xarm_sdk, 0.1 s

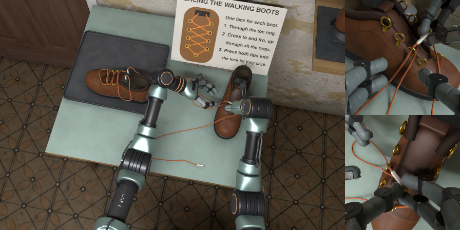R 714 7 879, 33 28 -90, 53 -85 -7, 0, tips 0 -7 145, 12 7 146, -12 2 145. L 726 91 867, 21 -82 -53, -91 -36 21, 36, tips 0 27 145, 12 -26 146, -12 -26 147. Base. Camera 131 58 2144, 34 11 -93, 34 -94 1
right.set_servo_cartesian([713.8, 7.2, 878.9, -175.4, -25.2, 30.0])
right.set_gripper_position(0)
right.move_thumb(0.0, -7.3, 144.8)
right.move_index(11.5, 7.1, 146.2)
right.move_middle(-11.5, 1.7, 145.1)
left.set_servo_cartesian([726.2, 91.4, 866.8, 158.6, -55.0, -50.3])
left.set_gripper_position(240)
left.move_thumb(0.0, 27.0, 145.3)
left.move_index(11.5, -25.6, 146.5)
left.move_middle(-11.5, -25.8, 146.7)
base.move(0.0, 0.0, 0.0)

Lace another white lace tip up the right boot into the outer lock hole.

right.set_servo_cartesian([713.7, 6.9, 879.9, -175.4, -25.2, 30.0])
right.set_gripper_position(2)
right.move_thumb(0.0, -1.3, 142.2)
right.move_index(11.5, 2.3, 143.6)
right.move_middle(-11.5, -1.2, 143.8)
left.set_servo_cartesian([726.4, 90.6, 868.1, 159.9, -55.0, -51.4])
left.set_gripper_position(242)
left.move_thumb(0.0, 27.1, 145.3)
left.move_index(11.5, -25.8, 146.4)
left.move_middle(-11.5, -26.0, 146.7)
base.move(0.0, -0.2, 0.0)
